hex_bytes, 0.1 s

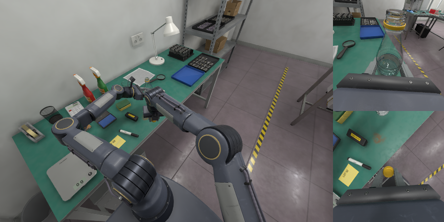R -70 594 453, -10 97 21, 98 7 17, 30. L -110 594 684, 78 41 47, 52 -1 -85, 56. Camera 744, 0 76 65, 100 0 0

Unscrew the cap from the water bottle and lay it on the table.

7F97628ED81B8227A6D0E77078782982680E801832
